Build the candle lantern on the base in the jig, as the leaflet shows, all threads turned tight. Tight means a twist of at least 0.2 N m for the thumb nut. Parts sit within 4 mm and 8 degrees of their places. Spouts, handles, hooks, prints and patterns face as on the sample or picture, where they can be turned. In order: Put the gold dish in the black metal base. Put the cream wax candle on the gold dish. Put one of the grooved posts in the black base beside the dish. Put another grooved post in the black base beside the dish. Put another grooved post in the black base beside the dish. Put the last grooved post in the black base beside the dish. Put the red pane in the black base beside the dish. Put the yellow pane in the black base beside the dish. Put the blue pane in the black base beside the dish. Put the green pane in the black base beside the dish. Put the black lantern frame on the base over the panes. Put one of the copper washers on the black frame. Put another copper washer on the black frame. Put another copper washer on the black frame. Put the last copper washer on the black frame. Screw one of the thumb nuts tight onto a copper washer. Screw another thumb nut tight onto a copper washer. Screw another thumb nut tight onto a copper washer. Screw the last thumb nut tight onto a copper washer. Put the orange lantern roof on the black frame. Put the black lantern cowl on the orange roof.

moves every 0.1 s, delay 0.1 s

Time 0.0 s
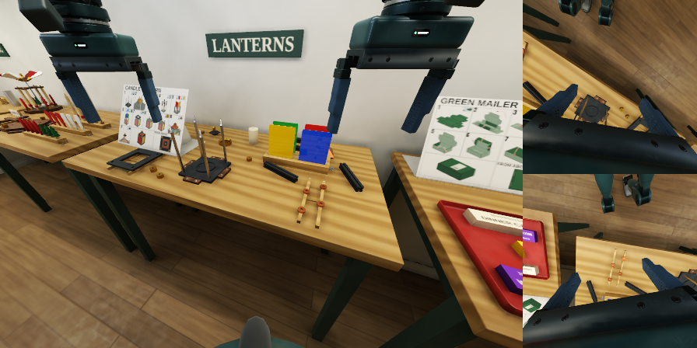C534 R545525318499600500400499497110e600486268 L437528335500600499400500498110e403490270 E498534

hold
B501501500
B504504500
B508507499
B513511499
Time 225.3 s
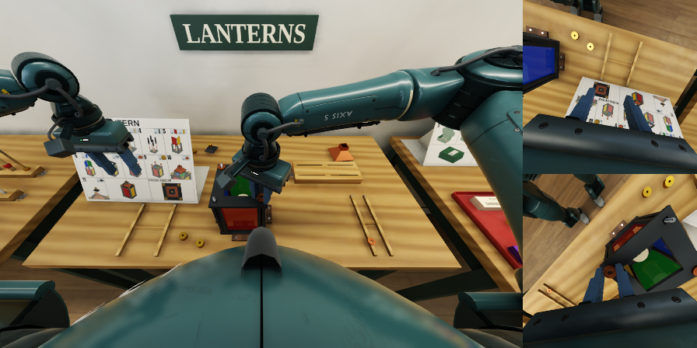C549 R502593312500600500414500550022e576527312 L417583324499600498400499499052e373530264 E500549

R500505500
R500505500
R500505500
R500505500
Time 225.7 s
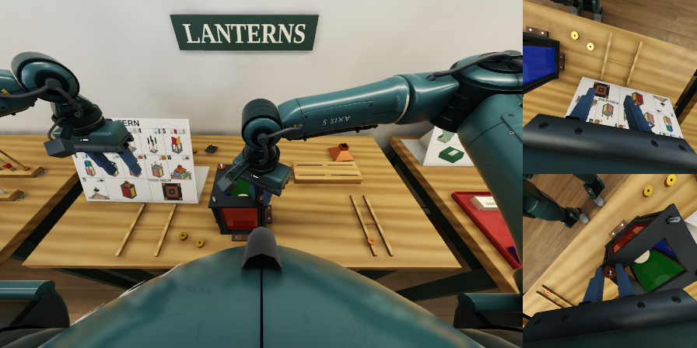C549 R502596312500600500414500550022e576529312 L417583324499600498400499499052e373530264 E500549

R500505500
R500504500
hold
hold
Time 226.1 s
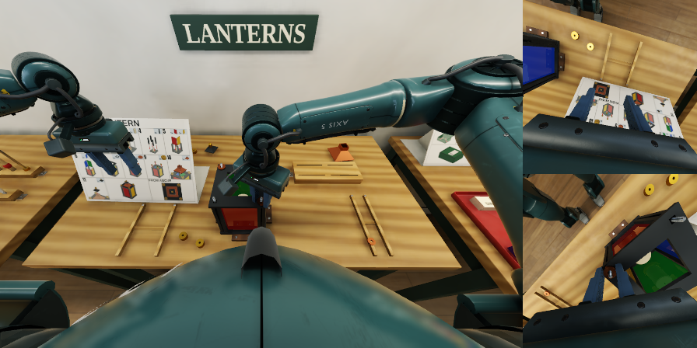C549 R502597312500600500414500550022e576530312 L417583324499600498400499499052e373530264 E500549

R500501500500500500516
hold
hold
hold
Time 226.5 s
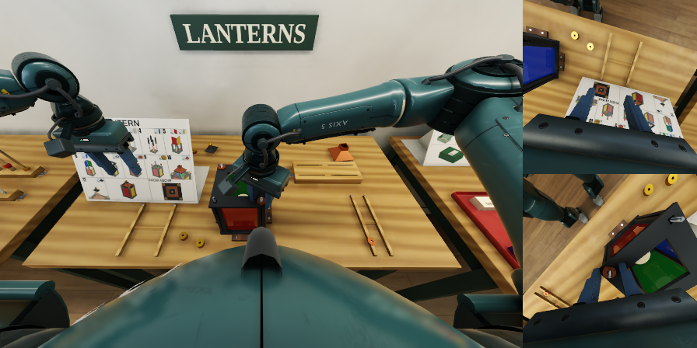C549 R502597313500600501414500550037e576530312 L417583324499600498400499499052e373530264 E500549

hold
hold
R500495500
R500488500
R502478500500500500503
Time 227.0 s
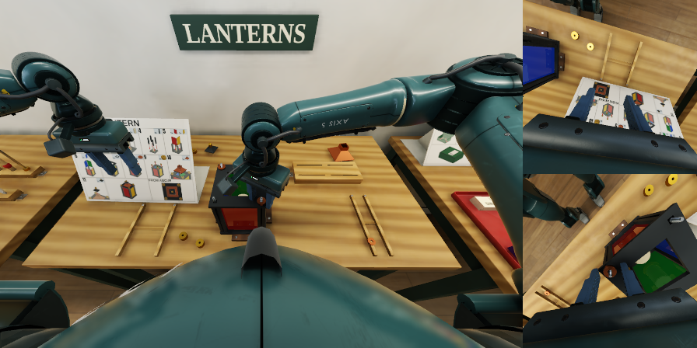C549 R502597312500600500414500550038e576529312 L417583324499600498400499499052e373530264 E500549

R508473499
R522476498
R538483496
R549493494500499500500
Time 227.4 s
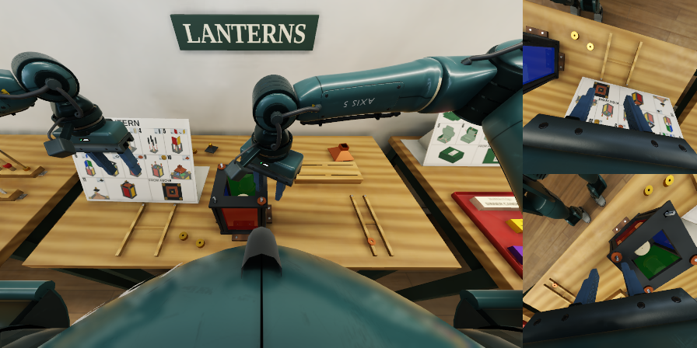C549 R507587312500600500414500550041e582524310 L417583324499600498400499499052e373530264 E500549

R554502493e552501475
R554511493500499500500e550507471
R552519494500498500500e548513468
R549526494e544516466
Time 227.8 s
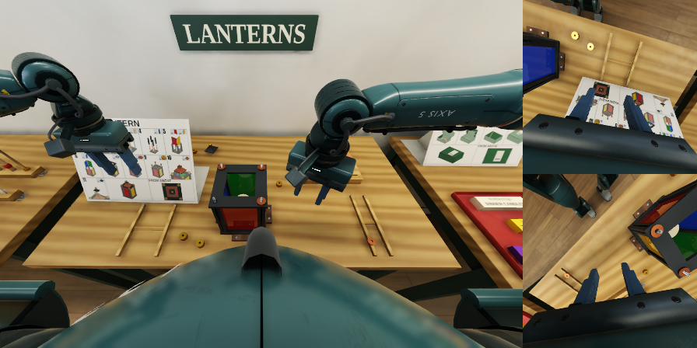C549 R532588309499600501413499549041e604525299 L417583324499600498400499499052e373530264 E500549

R547530494
R545534494499499499500
R543536495500498499500
R542536495
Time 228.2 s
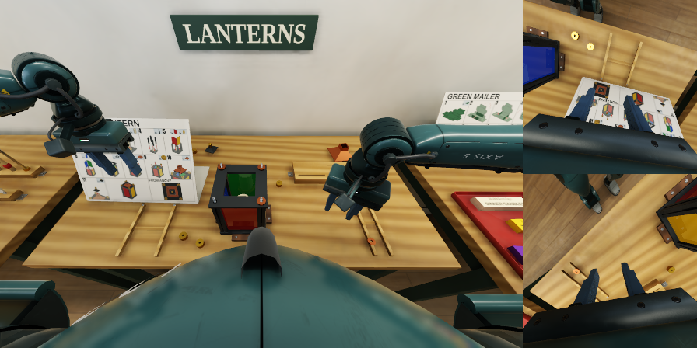C549 R553602306500600500412500547041e621534283 L417583324499600498400499499052e373530264 E500549

R542536494500499500500
R543537495
R543537495500499499500
R542536495500499499500
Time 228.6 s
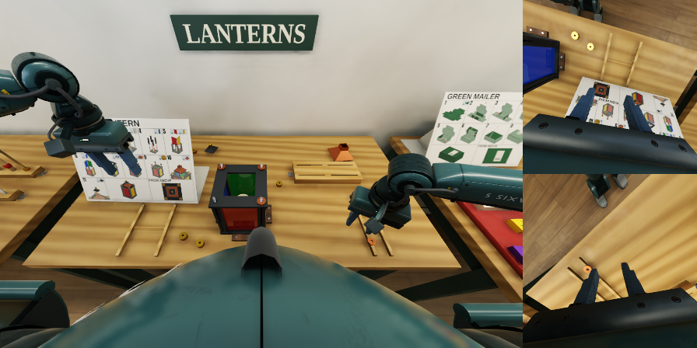C549 R572618303500600500411500546041e631540266 L417583324499600498400499499052e373530264 E500549

R540533495500499500500
R532526496
R522519497
R511510499500500499500
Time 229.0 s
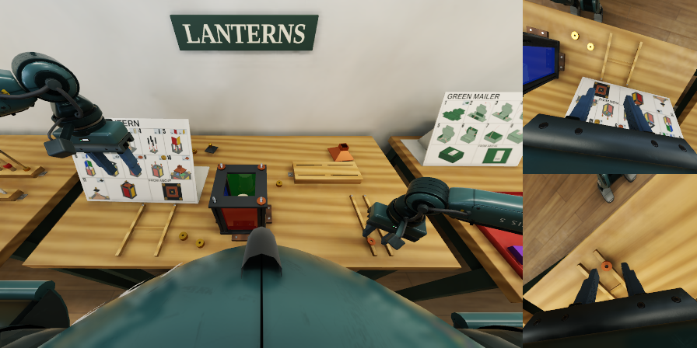C549 R588632301500600500410500544041e635543254 L417583324499600498400499499052e373530264 E500549

hold
hold
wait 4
R500499501
hold
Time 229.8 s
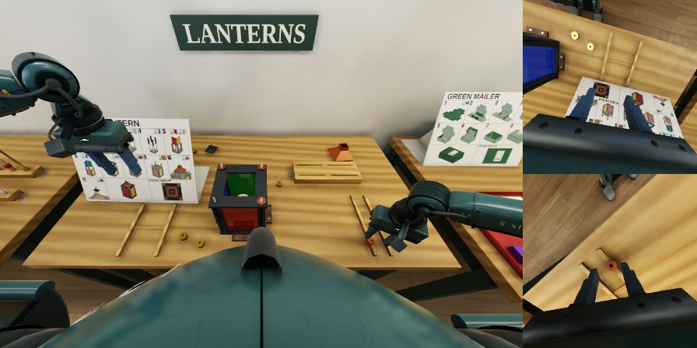C549 R590633301501600500410501544041e635543253 L417583324499600498400499499052e373530264 E500549

hold
hold
R499508500
R499516501
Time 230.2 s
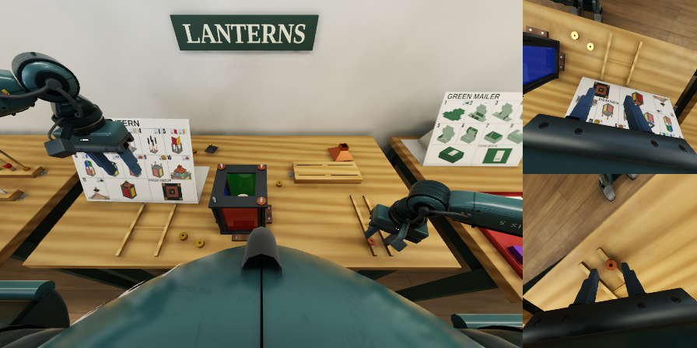C549 R590633301501600500410501544041e635543254 L417583324499600498400499499052e373530264 E500549

R499517501
R499512500e498501508
R500506499e499499504
Re500500500
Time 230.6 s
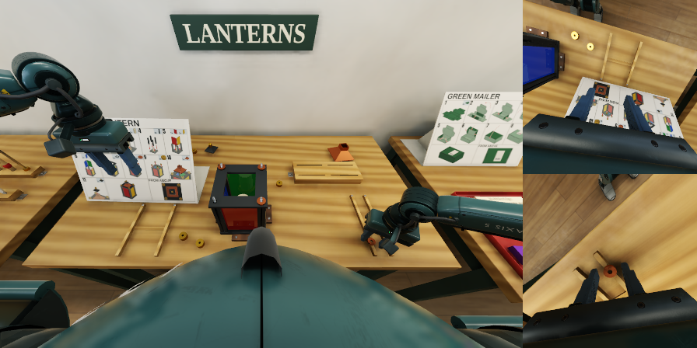C549 R589639301501600500410501544041e634544257 L417583324499600498400499499052e373530264 E500549

hold
hold
R500500500500500501460
hold
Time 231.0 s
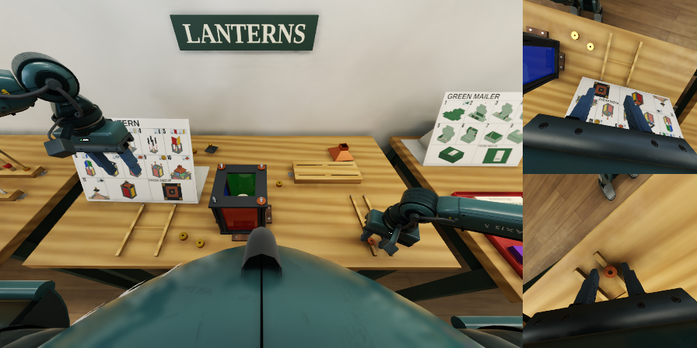C549 R589640301501600500410501544040e634544257 L417583324499600498400499499052e373530264 E500549

hold
hold
hold
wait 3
R500494501
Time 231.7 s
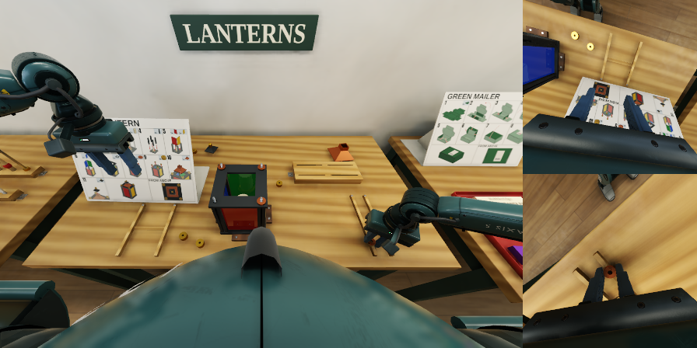C549 R589640301500600500410500544022e634544257 L417583324499600498400499499052e373530264 E500549

R498485501
R492472501
R486462501
R476455503
